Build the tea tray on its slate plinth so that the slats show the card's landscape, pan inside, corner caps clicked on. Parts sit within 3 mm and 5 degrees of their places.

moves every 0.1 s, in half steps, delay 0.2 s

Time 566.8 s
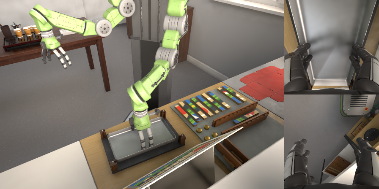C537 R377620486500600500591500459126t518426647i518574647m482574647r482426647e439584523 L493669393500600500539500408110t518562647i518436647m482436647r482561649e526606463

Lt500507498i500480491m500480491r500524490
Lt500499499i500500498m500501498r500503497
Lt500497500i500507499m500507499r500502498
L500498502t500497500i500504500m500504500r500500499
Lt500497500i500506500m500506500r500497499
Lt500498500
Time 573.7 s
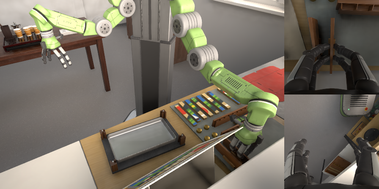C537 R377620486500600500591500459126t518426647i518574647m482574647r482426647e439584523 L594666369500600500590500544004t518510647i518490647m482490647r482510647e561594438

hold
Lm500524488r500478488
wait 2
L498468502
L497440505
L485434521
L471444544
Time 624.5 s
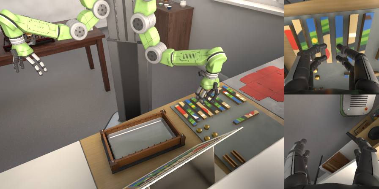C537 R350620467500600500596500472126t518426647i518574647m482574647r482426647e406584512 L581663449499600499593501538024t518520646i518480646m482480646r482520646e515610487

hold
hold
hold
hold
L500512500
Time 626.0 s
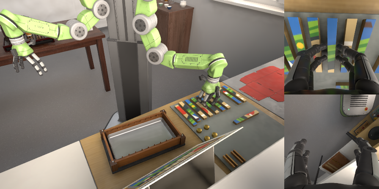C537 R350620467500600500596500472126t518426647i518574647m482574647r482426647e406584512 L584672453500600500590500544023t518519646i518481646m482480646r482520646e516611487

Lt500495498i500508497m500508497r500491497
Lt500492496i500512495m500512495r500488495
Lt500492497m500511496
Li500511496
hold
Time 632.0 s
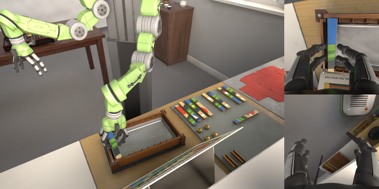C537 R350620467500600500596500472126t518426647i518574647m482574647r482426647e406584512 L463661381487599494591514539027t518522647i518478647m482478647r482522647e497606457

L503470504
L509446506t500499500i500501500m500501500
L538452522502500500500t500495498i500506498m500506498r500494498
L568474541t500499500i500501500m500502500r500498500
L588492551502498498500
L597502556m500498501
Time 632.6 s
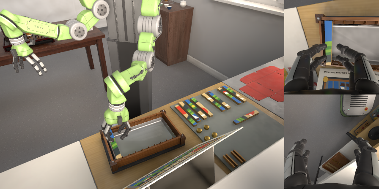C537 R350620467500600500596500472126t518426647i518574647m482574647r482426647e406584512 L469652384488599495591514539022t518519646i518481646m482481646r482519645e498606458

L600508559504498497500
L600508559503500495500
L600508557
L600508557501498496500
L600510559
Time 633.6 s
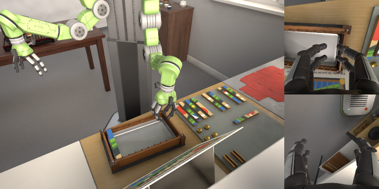C537 R350620467500600500596500472126t518426647i518574647m482574647r482426647e406584512 L518655412491599496591510541025t518520647i518480647m482480647r482520646e509611488

L600508559501498496500
L600510559501498496500
L600510559503498495500
L600508557
L600506557503500495500
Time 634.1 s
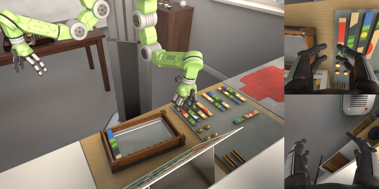C537 R350620467500600500596500472126t518426647i518574647m482574647r482426647e406584512 L547657429493600497591508542025t518520647i518480647m482480647r482520646e508611492

L600508559503500495500
L600508559501498496500
L600506559501498496500
L600506559503498493500
L600506559
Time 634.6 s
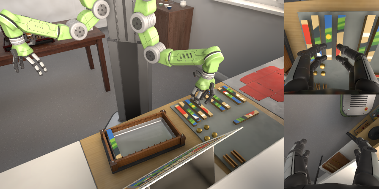C537 R350620467500600500596500472126t518426647i518574647m482574647r482426647e406584512 L573659444495600497590506543025t518520647i518480647m482480647r482520646e513610488

L600506559
L600506559501500496500
L600506559503498495500
L598506560503498495500
L593508556
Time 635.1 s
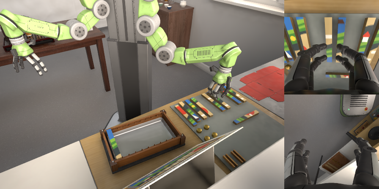C537 R350620467500600500596500472126t518426647i518574647m482574647r482426647e406584512 L600661459497600498590503543025t518520647i518480647m482480647r482520646e528608484

L582510550501500496500
L557518535
L532526521
L512518510
hold
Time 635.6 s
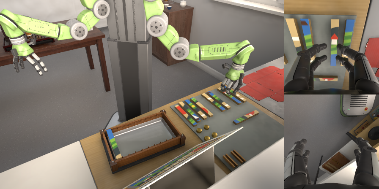C537 R350620467500600500596500472126t518426647i518574647m482574647r482426647e406584512 L620665470499600500590502544025t518520647i518480647m482480647r482520646e545604484

hold
hold
hold
L500512500500498498500
L500522500
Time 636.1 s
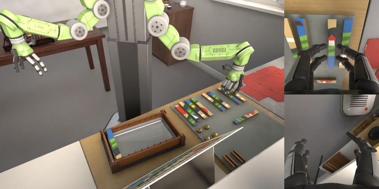C537 R350620467500600500596500472126t518426647i518574647m482574647r482426647e406584512 L621667471499600500590501544025t518520647i518480647m482480647r482520646e546604485

L498524500
L498516500
L498510502
hold
Lr500502501
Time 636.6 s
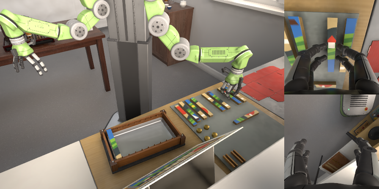C537 R350620467500600500596500472126t518426647i518574647m482574647r482426647e406584512 L621672471500600500589500545025t518520647i518480647m482480647r482519646e546604485

Lt500497500i500503500m500503500r500499501
Lt500497499i500503499m500503499r500498500
Lt500494498i500509497m500509497r500493498
Lt500491496i500513495m500513495r500488495
Lt500491497i500513496m500513496r500487496
Lr500488496
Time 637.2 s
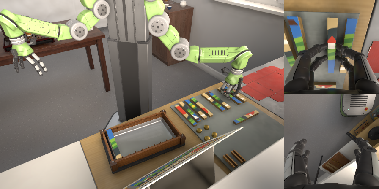C537 R350620467500600500596500472126t518426647i518574647m482574647r482426647e406584512 L621672471500600500589500545019t518517646i518483646m482483646r482517646e545604485

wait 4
L498498500
hold
L498498500
hold
hold
L496470501500502500500
L489442496500506500500
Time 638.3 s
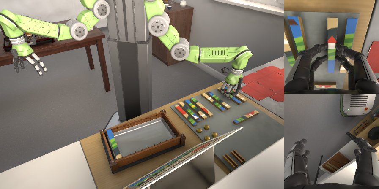C537 R350620467500600500596500472126t518426647i518574647m482574647r482426647e406584512 L621672471500600500589500545017t518517646i518483646m482483646r482517646e545604485

L464442480498522502500
L434460463499540504500
L414476452497552507500
L405484446497558507500
L401488445495560507500
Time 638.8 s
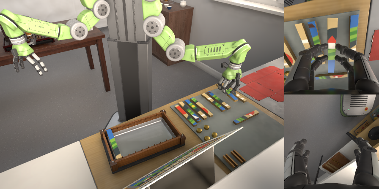C537 R350620467500600500596500472126t518426647i518574647m482574647r482426647e406584512 L612661465499600499597501525017t518517646i518483646m482483646r482517646e539605484

L400490443495560507500
L401490445493560507500
L401490445493560505500
L401490445491560506500
L400490443491562506500
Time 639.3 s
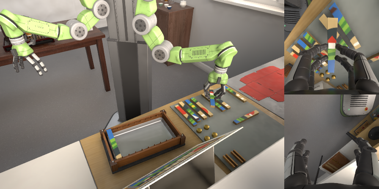C537 R350620467500600500596500472126t518426647i518574647m482574647r482426647e406584512 L586658450493600497596505471017t518517646i518483646m482483646r482517646e523607485

L401490445491562506500
L401490445489560506500
L403488444489560506500
L401488445489560504500
L401490445487560504500
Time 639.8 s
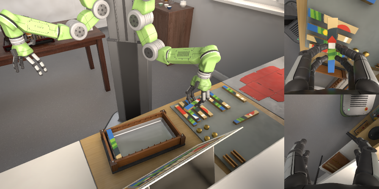C537 R350620467500600500596500472126t518426647i518574647m482574647r482426647e406584512 L559655435488599495565504424017t518517646i518483646m482483646r482517646e511606489

L403490444487560504500
L403488444487560504500
L401488445485560505500
L401490445484558503500
L403490444484558503500
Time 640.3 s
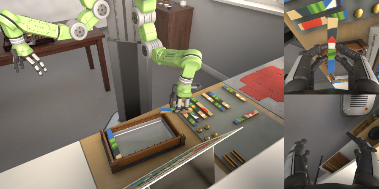C537 R350620467500600500596500472126t518426647i518574647m482574647r482426647e406584512 L533652420482598493516496401017t518517646i518483646m482483646r482517646e509606491

L403488444482560503500
L403488444482560503500
L403488444482558501500
L403488444480558502500
L401488445480558502500
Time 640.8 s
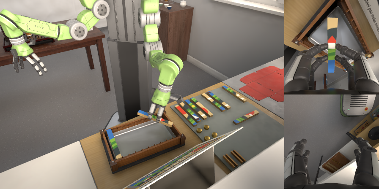C537 R350620467500600500596500472126t518426647i518574647m482574647r482426647e406584512 L507650405477597491462482409017t518517646i518483646m482483646r482517646e510606486

L403486444480558502500
L405488446480556502500
L410494451480552502500
L428510460482542501500
L450528472486530500500
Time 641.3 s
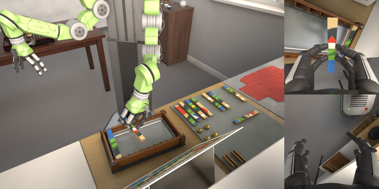C537 R350620467500600500596500472126t518426647i518574647m482574647r482426647e406584512 L481647390471595488423470444017t518517646i518483646m482483646r482517646e507605473

L473538485492518501500
L489538494496508501500
L496524501
L498510502
L500500502
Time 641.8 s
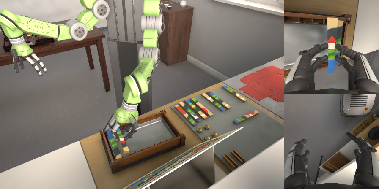C537 R350620467500600500596500472126t518426647i518574647m482574647r482426647e406584512 L471655384469594487413467463017t518517646i518483646m482483646r482517646e504606467

hold
hold
hold
L502500502
hold
L502498502
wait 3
L500506502498500502500
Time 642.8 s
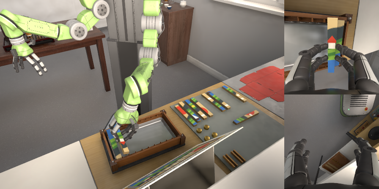C537 R350620467500600500596500472126t518426647i518574647m482574647r482426647e406584512 L471656384469594487414466463017t518517646i518483646m482483646r482517646e504606468

L500514502
L500516502
L500512502
L500510502
L502510502t500494498i500509497m500509497r500491497
Lt500498499i500503499m500503499r500497499
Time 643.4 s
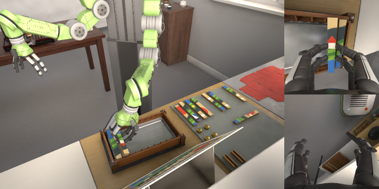C537 R350620467500600500596500472126t518426647i518574647m482574647r482426647e406584512 L471659384468594486414465463017t518517646i518483646m482483646r482517646e505607468

L500502502t500501500i500499500m500499500r500501500
Lt500501500i500499500m500499500r500501500
Lt500502500i500498500m500498500r500502500
Lt500502500i500498500m500498500r500502500
Lt500502500
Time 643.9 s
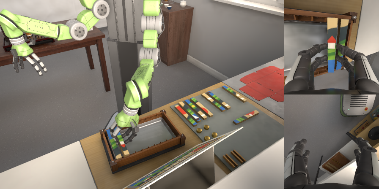C537 R350620467500600500596500472126t518426647i518574647m482574647r482426647e406584512 L471661384468594486414465463021t518518646i518481646m482481646r482518646e505607469

Lt500502500i500498500m500498500r500502500
Lr500502500
hold
Lt500501500i500499500m500499500
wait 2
L500494500504500491500
L500490500509500482500
L498488500510500476500
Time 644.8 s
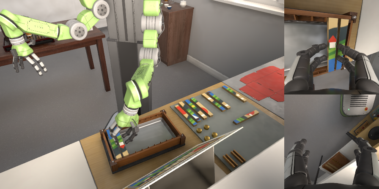C537 R350620467500600500596500472126t518426647i518574647m482574647r482426647e406584512 L471660384468594486414465463028t518522646i518478646m482478646r482522646e505607469

L498490500511500472500
L498488498511500472500
L498488500510500476500
L498492502509500480500
L498494502505500485500
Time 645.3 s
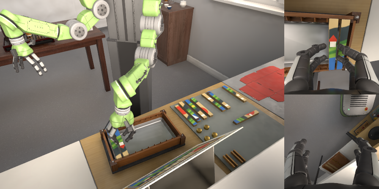C537 R350620467500600500596500472126t518426647i518574647m482574647r482426647e406584512 L471658384489599495409488461028t518522646i518478646m482478646r482522646e500603461

hold
L500496500502500498500
hold
hold
hold
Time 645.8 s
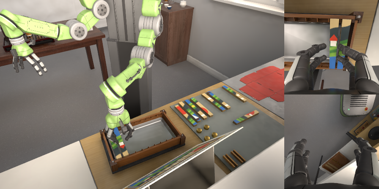C537 R350620467500600500596500472126t518426647i518574647m482574647r482426647e406584512 L471657384500600500408500460028t518522646i518478646m482478646r482522646e497600457

hold
Lt500504501i500495501m500496501r500505501
Lt500525504i500475504m500475504r500525504
Lt500552498i500446498m500446498r500554498
Lt500565484i500436486m500435486r500564486
Lt500551478i500444478m500444478r500556478
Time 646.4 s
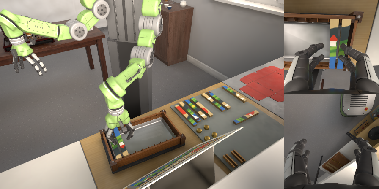C537 R350620467500600500596500472126t518426647i518574647m482574647r482426647e406584512 L471657384500600500408500460058t518538650i518464650m482464650r482536650e496600457

Lt500529483
Lt500511492
Lt500509492
Lt500505495
L502498502t500501498
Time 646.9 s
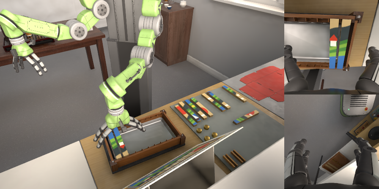C537 R350620467500600500596500472126t518426647i518574647m482574647r482426647e406584512 L471657384500600500408500460126t518599630i518398629m482399630r482602629e496600457

L502478502
L507452505500498500500t500498501i500502501m500501501r500498501
L527452517502488498500
L553470535503474493500t500496502i500506504m500506504r500495504
L574490548504462491500t500497503i500503502m500504502r500498502
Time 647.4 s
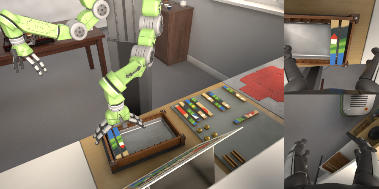C537 R350620467500600500596500472126t518426647i518574647m482574647r482426647e406584512 L472651385500600500409500459126t518600628i518399630m482398629r482601630e497599457

L585506554504456489500i500504503m500502502r500496503
L589514557504452487500i500500499m500500499r500501499
L590514559502452487500i500499499r500500499
L590514559502454487500
L589514557501454486500
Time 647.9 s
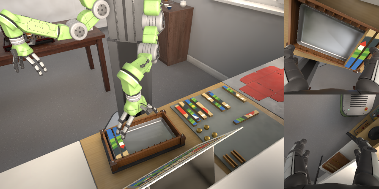C537 R350620467500600500596500472126t518426647i518574647m482574647r482426647e406584512 L492650398508600503430508429126t518597631i518404632m482403632r482597632e503601468

L591514557501454486500m500498499
L592514559500454486500
L590514559499454484500
L590514559497454484500
L590514559497454484500
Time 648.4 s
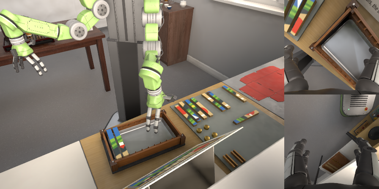C537 R350620467500600500596500472126t518426647i518574647m482574647r482426647e406584512 L516654413516598508467513406126t518597631i518403632m482403632r482596632e508604483

L590514559497454482500
L590514559495454483500
L590514559493454483500
L590514559493456481500
L587514558495458481500
